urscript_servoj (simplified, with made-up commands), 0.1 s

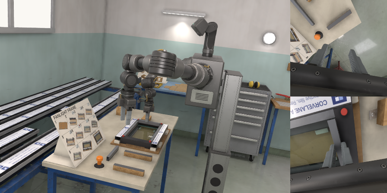R joints 81 36 -119 112 -60 -19 -16, 413 -262 894, 0 0 -100, -4 -100 0, 15. L joints 125 67 -126 124 -80 9 5, 396 441 1126, 0 0 -100, -65 76 0, 54. Torso joints 875. Base. Camera 64 1695 1593, 19 -95 -25, -97 -22 11
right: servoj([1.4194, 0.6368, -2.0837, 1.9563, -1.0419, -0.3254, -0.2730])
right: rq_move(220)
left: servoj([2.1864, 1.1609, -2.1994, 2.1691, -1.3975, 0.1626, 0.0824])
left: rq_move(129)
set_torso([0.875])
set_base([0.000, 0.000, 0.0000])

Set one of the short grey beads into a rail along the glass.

right: servoj([1.4054, 0.6342, -2.0851, 1.9403, -1.0308, -0.3313, -0.2874])
right: rq_move(255)
left: servoj([2.1858, 1.1604, -2.1995, 2.1682, -1.3972, 0.1625, 0.0818])
set_base([0.000, 0.000, -0.0002])
